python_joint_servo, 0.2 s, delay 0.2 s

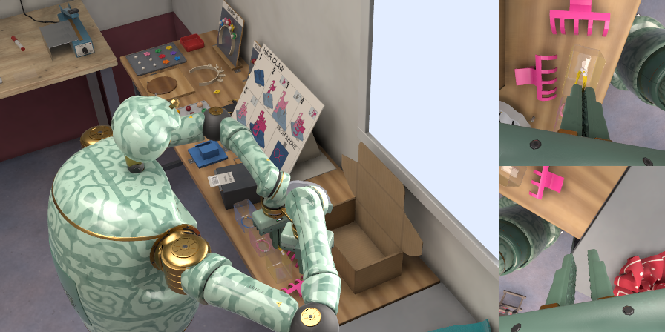R joints 98 72 -75 135 143 -124 69, 350 -287 223, -1 1 -100, 62 -79 -1, 16. L joints 93 -2 -92 93 119 -108 34, 387 -88 122, 0 1 -100, -99 10 0, 3. Torso joints 295. Base. Camera -261 -1221 1479, 35 68 -64, 85 -51 -8
right.servo_j([1.707, 1.252, -1.317, 2.355, 2.494, -2.162, 1.205])
right.gripper.move(0.016)
left.servo_j([1.631, -0.041, -1.614, 1.625, 2.068, -1.877, 0.595])
left.gripper.move(0.003)
torso.move(0.295)
base.move(0.000, 0.000, 0.000)

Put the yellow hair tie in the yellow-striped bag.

left.servo_j([1.561, -0.048, -1.642, 1.599, 1.982, -1.843, 0.554])
left.gripper.move(0.004)
